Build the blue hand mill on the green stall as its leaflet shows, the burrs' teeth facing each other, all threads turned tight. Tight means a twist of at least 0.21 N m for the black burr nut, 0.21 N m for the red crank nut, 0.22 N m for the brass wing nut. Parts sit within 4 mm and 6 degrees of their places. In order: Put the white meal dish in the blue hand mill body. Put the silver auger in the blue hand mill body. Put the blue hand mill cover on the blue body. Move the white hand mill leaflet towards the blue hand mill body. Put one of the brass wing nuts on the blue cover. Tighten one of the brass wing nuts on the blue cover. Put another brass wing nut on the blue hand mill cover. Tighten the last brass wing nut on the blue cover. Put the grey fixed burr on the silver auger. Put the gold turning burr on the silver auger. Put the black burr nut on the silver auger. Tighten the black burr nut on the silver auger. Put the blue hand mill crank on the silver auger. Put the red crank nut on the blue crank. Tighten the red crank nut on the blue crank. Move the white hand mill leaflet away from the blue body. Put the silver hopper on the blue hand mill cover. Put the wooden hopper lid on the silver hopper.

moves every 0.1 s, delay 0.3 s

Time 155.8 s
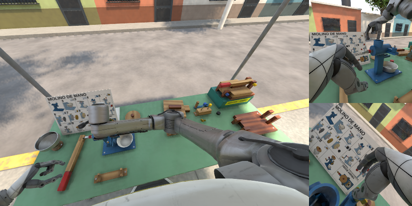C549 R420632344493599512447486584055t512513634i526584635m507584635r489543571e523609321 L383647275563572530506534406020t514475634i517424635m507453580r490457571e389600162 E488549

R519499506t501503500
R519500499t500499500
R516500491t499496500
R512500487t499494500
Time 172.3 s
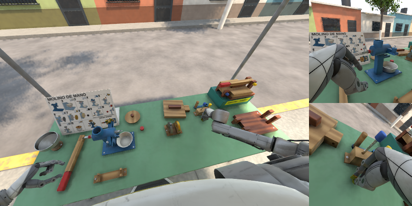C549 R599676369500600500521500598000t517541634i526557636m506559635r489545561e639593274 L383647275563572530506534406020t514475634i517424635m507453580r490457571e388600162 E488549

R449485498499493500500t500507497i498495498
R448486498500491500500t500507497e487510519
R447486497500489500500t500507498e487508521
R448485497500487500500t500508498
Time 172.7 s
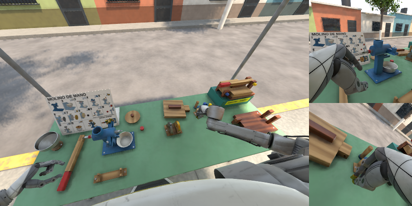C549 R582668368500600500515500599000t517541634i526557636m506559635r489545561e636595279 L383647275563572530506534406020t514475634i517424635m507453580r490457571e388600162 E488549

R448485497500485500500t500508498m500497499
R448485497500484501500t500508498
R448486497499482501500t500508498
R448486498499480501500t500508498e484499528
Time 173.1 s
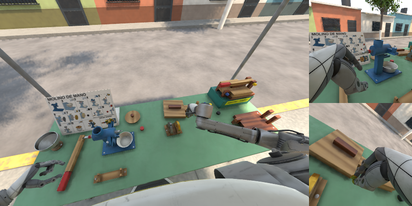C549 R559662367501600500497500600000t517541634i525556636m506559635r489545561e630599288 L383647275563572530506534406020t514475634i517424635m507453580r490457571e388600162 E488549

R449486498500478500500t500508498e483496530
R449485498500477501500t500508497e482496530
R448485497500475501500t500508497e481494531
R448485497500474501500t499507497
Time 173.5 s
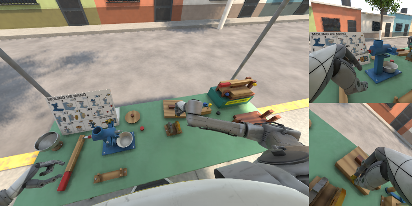C549 R537657367501600500468500595000t517541635i525556636m506559636r489545561e623601300 L383647275563572530506534406020t514475634i517424635m507453580r490457571e388600162 E488549

R450485498500473501500t499508498
R453486498499473501500t499508498
R460488498499476501500t499508498
R471491499500482501500t499508498
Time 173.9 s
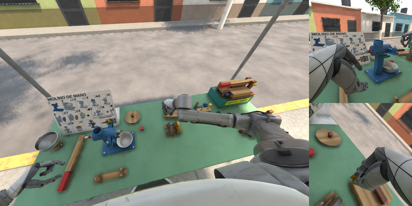C549 R515651366501600501436500577000t517541634i525556636m506559636r489545561e614598313 L383647275563572530506534406020t514475634i517424635m507453580r490457571e388600162 E488549

R483493499500489501500t499508497
R494496499t499508497
Rt499508497
Rt499508498
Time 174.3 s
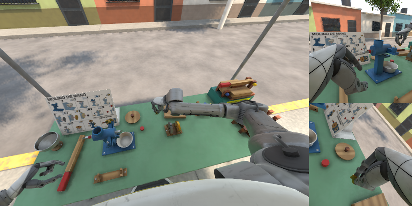C549 R502647365501600500417500556000t517541635i525556636m506559636r489545561e607593323 L383647275563572530506534406020t514475634i517424635m507453580r490457571e389600161 E488549

R502500500500500501500t499508498
Rt499508498
R501499500t499508497
Rt499508497 B498502500
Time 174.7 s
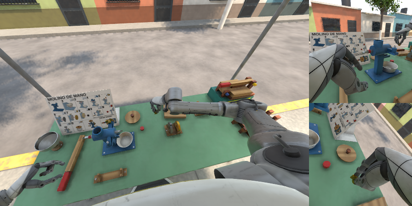C549 R501647365500600500417500556000t517541635i525556636m506559636r489545561e606593323 L383647275563572530506534406020t514475634i517424635m507453580r490457571e388600161 E488549

Rt499508497 B492507500
Rt498508498 B484514500
Rt498508498i499496499 B475521501
Rt498508498 B467528501
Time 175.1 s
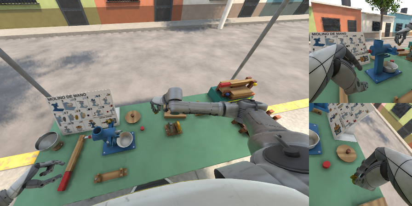C549 R501647365499600500417500556000t517541634i525556636m506559636r489545561e606593322 L383647275563572530506534406020t514475634i517424635m507453580r490457571e388600160 E488549

Rt498508497 B460534501
Rt498508497 B455539501
Rt498508497 B451542502
Rt498508497 B449544502
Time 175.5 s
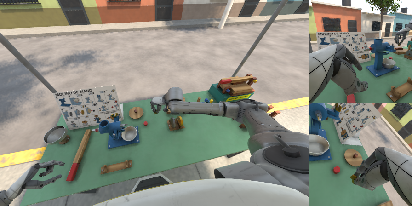C549 R501647365499600500417500556000t517541635i525557636m506559636r489545561e608593325 L383647274563572530506534406020t514475634i517424635m507453580r490457571e390600163 E488549

Rt498508497 B449545502
Rt498508497 B450544501
Rt498508497 B452541501
Rt498508497 B456538502
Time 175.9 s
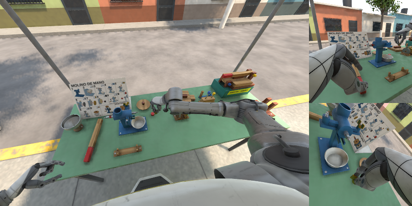C549 R502647365500600500417500556000t517541634i525557636m506559636r489545561e607593323 L383647275563572530506534406020t514475634i517424635m507453580r490457571e388600161 E488549

Rt498508497 B461533502
Rt498508498 B468527501
Rt498508498 B476520500
Rt498508498 B485513500
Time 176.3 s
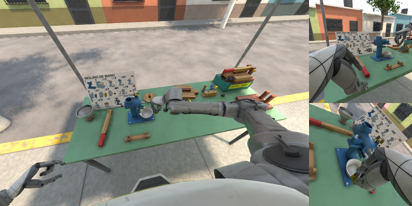C549 R502647366500600500417500556000t517541634i525557636m506559636r489545561e607593324 L383647276563572530506535406020t514475634i517424635m507453580r490457571e389600162 E488549

Rt498508497
Rt498508497
Rt498508497
Rt498508498
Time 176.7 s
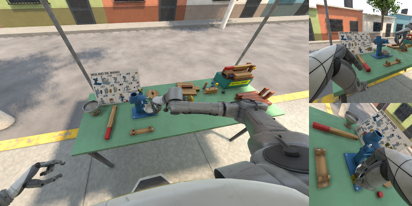C548 R502647366500600500417500556000t517541634i525556636m506559636r489545561e607593324 L383647276563572530506535406020t514475634i517424635m507453580r490457571e389600163 E488549

Rt498508498
Rt498508498
Rt498508497
Rt498508497
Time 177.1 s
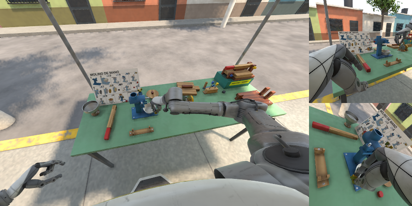C549 R501647365500600500417500556000t517541635i525556636m506559636r489545561e607593323 L383647275563572530506534406020t514475634i517424635m507453580r490457571e388600161 E488549

Rt498508497
Rt498508497
Rt498508498
R499494500t498508498
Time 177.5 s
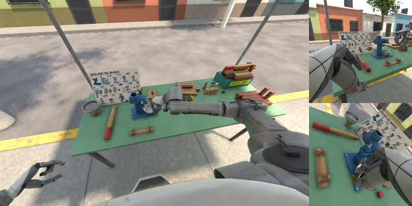C549 R502647365500600500417500556000t517541634i525556636m506559636r489545561e606593323 L383647275563572530506534406020t514475634i517424635m507453580r490457571e388600161 E488549

R496485502t498508498
R490474504t498508497
R485464506t498508497
R480458508t498508497
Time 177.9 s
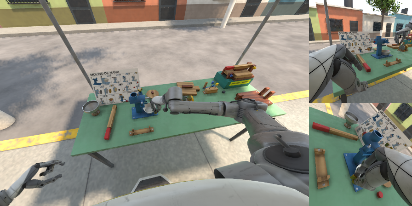C549 R501644366500600500417499556000t517541635i525556636m506559636r489545561e606591324 L383647275563572530506534406020t514475634i517424635m507453580r490457571e388600161 E488549

R476456510t497508497
R471462513t497508498
R465471515500501500500t497508498
R465485515t497508498
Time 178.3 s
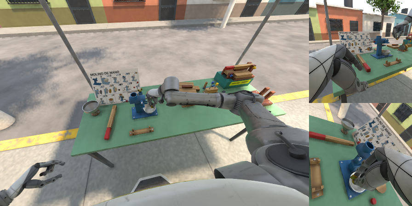C549 R492628370500600500417500556000t517541634i525556636m506559636r489545561e599584332 L383647275563572530506534406020t514475634i517424635m507453580r490457571e388600161 E488549

R471502513500501500500t497508497
R482514508t497507497
R494518502t497507497
R501514499t497508497
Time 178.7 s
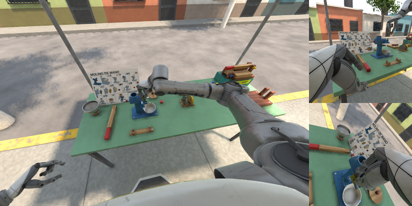C549 R477623376500600499418501557000t517541635i525556636m506559636r489545561e585581340 L383647275563572530506534406020t514475634i517424635m507453580r490457571e389600161 E488549

R502507499t497508498
Rt497508498
Rt497508498
Rt497508497
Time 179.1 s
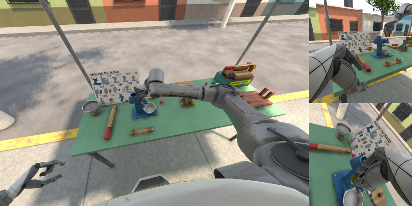C549 R476628377500600500418500557000t517541634i525556636m506559636r489545561e583585339 L383647275563572530506534406020t514475634i517424635m507453580r490457571e388600161 E488549

R501500499501500500500t497508497
R500501500t497508497
R500503500501500500500t497508498
R500503500t497508498
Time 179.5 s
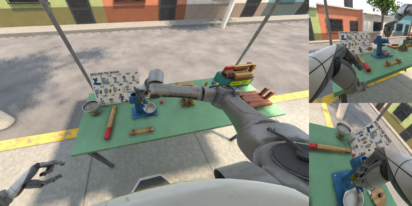C549 R476628377500600500418500557000t517541634i525556636m506559636r489545561e583585339 L383647275563572530506534406020t514475634i517424635m507453580r490457571e389600161 E488549

R501504499t497508498
R501504499t497508497
R502504499t497507497
R502505499t497507497
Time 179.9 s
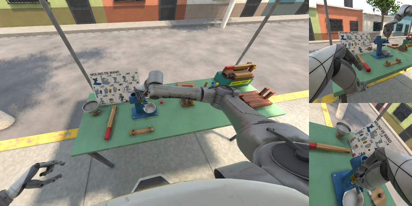C549 R476630377500600501418500557000t517541635i525556636m506559636r489545561e582586339 L383647275563572530506534406020t514475634i517424635m507453580r490457571e389600161 E488549

R501506500t497508498
R501505500t497508498
R501503499t497508498
Rt498508497i500497499
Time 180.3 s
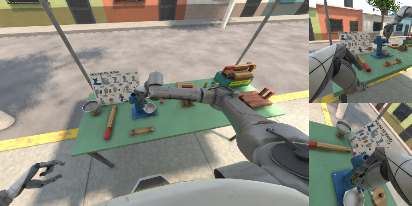C549 R476633377500600501418500557000t517541635i525556636m506558635r489545561e582588338 L383647275563572530506534406020t514475634i517424635m507453580r490457571e389600161 E488549

Rt498508497
Rt498508497
Rt498508497
Rt499504499i500499500m500499500
Rt500500501i499500500m500500501
Rt500499500i500501500m500501500
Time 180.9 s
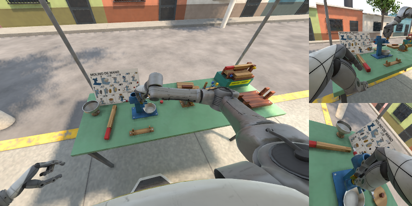C549 R476633377500600501418499557001t517540635i526556636m506558636r489545561e582588338 L383647275563572530506534406020t514475634i517424635m507453580r490457571e388600161 E488549

hold
Rt500498500i500501500m500502500
Ri500502500m500502500
Rt499494500i500506500m500505500
Rt498490500i500515501m500508500r500499505
Rt498485499i500515500m500511500r500499506
Rt497481499i500512499m500511500r500499506
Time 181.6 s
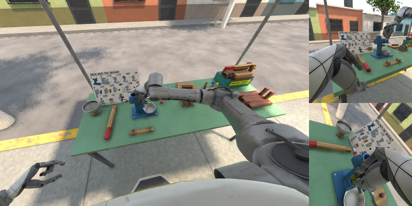C549 R476633377500600501418500557003t517540634i526558636m506560635r489545561e582588338 L383647275563572530506534406020t514475634i517424635m507453580r490457571e389600161 E488549

Rt498484499i500509499m500511500r500499505
Rt498491500i500509500m500511500
Ri500509500m500509500r500500503
Rt500500501
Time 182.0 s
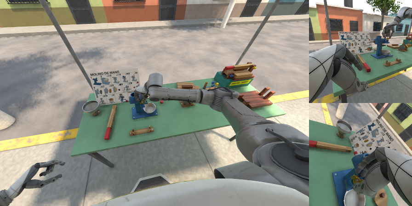C549 R476633377500600501418500557034t514523633i526574635m506573635r489544568e582588338 L383647275563572530506534406020t514475634i517424635m507453580r490457571e389600161 E488549

Rt500501501r500500501
hold
R501496500t500501500m501502500
R501491500m501503500
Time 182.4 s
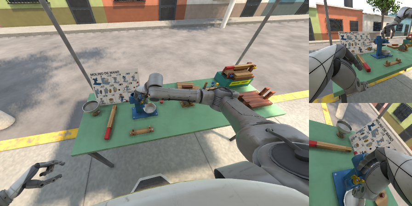C549 R476633377500600501418500557050t513517634i526584635m506582635r489544571e582588338 L383647275563572530506534406020t514475634i517424635m507453580r490457571e389600161 E488549

R502488500500503501500e501493503
R503489500500509502500m500501500
R504492500501515504500m500499500
R505495501501520507500
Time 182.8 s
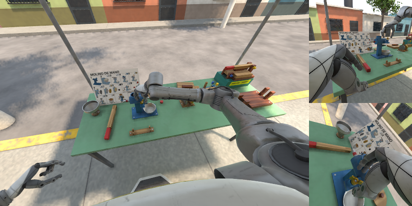C549 R476630378499600501420499560050t513518634i526584635m507585635r489544572e582587338 L383647275563572530506534406020t514475634i517424635m507453580r490457571e389600161 E488549

R506497502501524508500
R506498502502525507500
R505499502502525507500
R505499502502525507500
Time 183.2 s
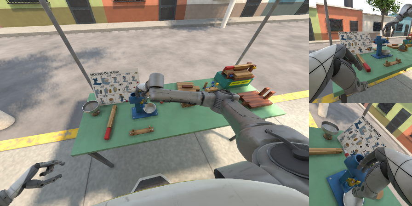C549 R477628378492600503438492578050t513518634i526584635m507584635r489544572e583594335 L383647275563572530506534406020t514475634i517424635m507453580r490457571e389600161 E488549

R505499502502525508500
R505498502502525508500e485520490
R505499501501525507500e483518491
R505499501501525507500e480517491
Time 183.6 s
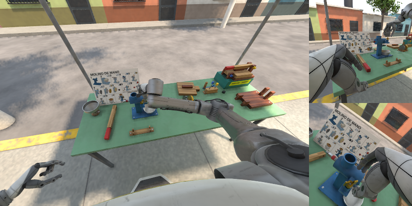C549 R479627380483598510471485595050t513518634i526584635m507584635r489544572e579604329 L383647275563572530506534406020t514475634i517424635m507453580r490457571e389600161 E488549

R504499501502520505500
R502499500501510502500
hold
hold
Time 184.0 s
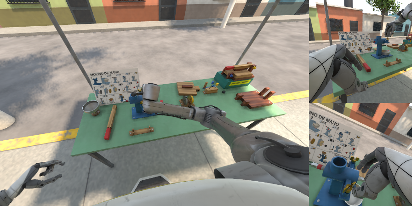C549 R480627382477596519508482598050t513518634i526584635m507584635r489544572e572611326 L383647275563572530506534406020t514475634i517424635m507453580r490457571e389600161 E488549

hold
hold
hold
R502499499
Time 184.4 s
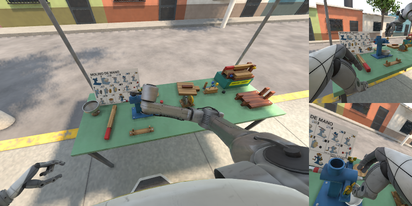C549 R480627381478596519508483598050t513518634i526584635m507584635r489544572e571611325 L383647275563572530506534406020t514475634i517424635m507453580r490457571e389600161 E488549

hold
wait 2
R501505499
R500509498
R500510498
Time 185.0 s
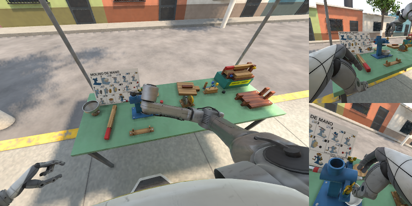C549 R480627381478596519508483598050t513518634i526584635m507584635r489544572e571611325 L383647275563572530506534406020t514475634i517424635m507453580r490457571e389600161 E488549

R500508499
R498505497
R494502496
R490500497
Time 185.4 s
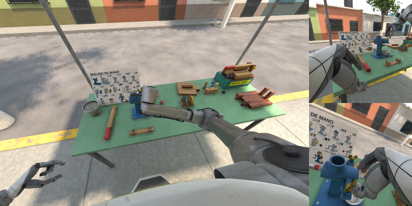C549 R480631381478596519508483598050t513518634i526584635m507584635r489544572e571613324 L383647275563572530506534406020t514475634i517424635m507453580r490457571e389600161 E488549

R487499501
R487499506
R489499510e489494507
R495499513e494493507
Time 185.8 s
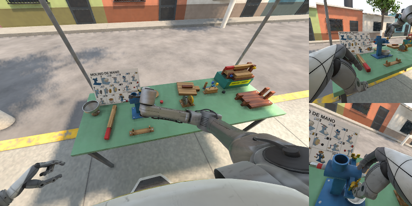C549 R476632380478596519508483598050t513518634i526584635m507584635r489544572e567614324 L383647275563572530506534406020t514475634i517424635m507453580r490457571e389600161 E488549

R501499515t501504500e499494506
R508499515
R513500512t501507500
R518500507
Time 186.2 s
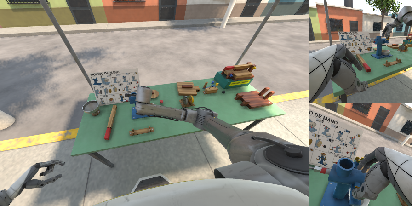C549 R473632385478596518508483598054t513514634i526584635m507584635r489544572e565611327 L383647275563572530506534406020t514475634i517424635m507453580r490457571e389600161 E488549

R521500501t501505499
R520500494
R515501488t500499500
R509501484t499496501
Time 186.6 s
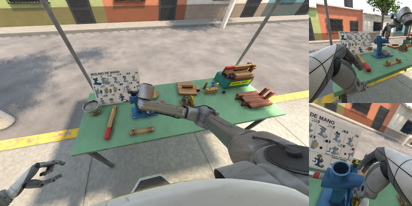C549 R477631389478596519508483598047t514521634i526584635m507584635r489544572e570611326 L383647275563572530506534406020t514475634i517424635m507453580r490457571e389600161 E488549

R502500482t499494501e504503496
R495500484t499493501
R491500487t499492500
R487500491t499493500
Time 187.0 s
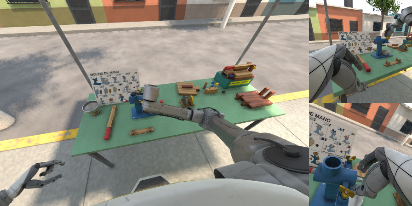C549 R481632384478596519508483598044t514524634i526584635m507584635r489544572e573612324 L383647275563572530506534406020t514475634i517424635m507453580r490457571e388600161 E488549

R485499496t499494500
R485499503t499496500
R487499508
R493499513
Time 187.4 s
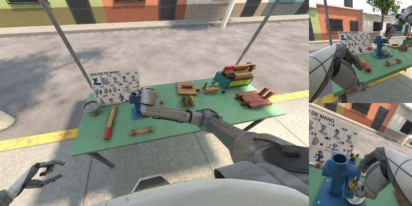C549 R477632380478596519508483598050t513517634i526584635m507584635r489544572e568614324 L383647275563572530506534406020t514475634i517424635m507453580r490457571e388600161 E488549

R499499515t500503500
R505499515t501505500e503493505
R511499513t501507500e508494504
R516500509t501509500e512497501
